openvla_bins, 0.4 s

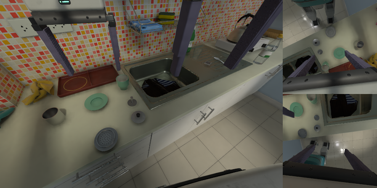R 140 -63 224, 0 70 72, 98 -14 14, 128. L -141 -79 307, -1 67 74, -98 15 -14, 128. Base. Head -12 46. Camera 431, 0 -70 -72

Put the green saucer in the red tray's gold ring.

128 128 128 128 128 128 255 107 151 170 150 125 131 255 128 128 128 128 128
